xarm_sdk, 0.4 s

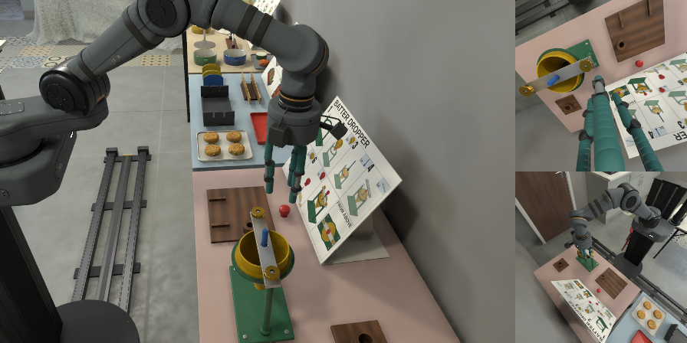R 624 -127 1009, -1 0 -100, -33 94 0, 48. Base. Camera 426 -753 1541, 17 78 -60, 98 -18 5
arm.set_servo_cartesian([624.4, -127.3, 1009.1, 179.9, -0.7, -160.5])
arm.set_gripper_position(320)
base.move(0.0, 0.0, 0.0)

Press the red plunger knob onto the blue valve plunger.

arm.set_servo_cartesian([659.2, -25.8, 971.1, 179.5, -0.7, -134.8])
base.move(0.0, -0.1, 0.0)
